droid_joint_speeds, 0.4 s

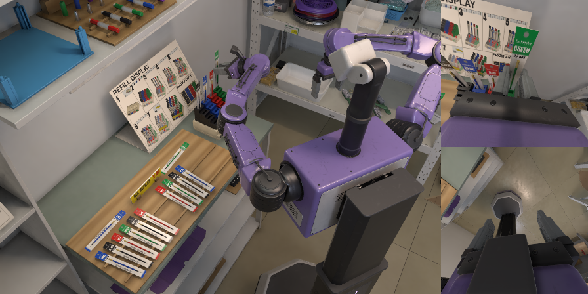R joints 150 50 58 119 -15 -110 93, 383 -182 297, 0 0 -100, 0 -100 0, 94. L joints 94 0 82 50 4 97 60, 758 77 228, 78 47 -42, 52 -86 0, 24. Torso joints 760. Base. Camera -520 662 1265, 62 -28 -73, -43 -90 -1

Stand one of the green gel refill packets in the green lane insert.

[0.00, 0.00, 0.00, 0.00, 0.00, 0.00, 0.00, 0.00, -0.04, -0.01, -0.02, 0.00, -0.02, -0.01, 0.04, 0.84, 0.000, 0.000, 0.000, 0.000]
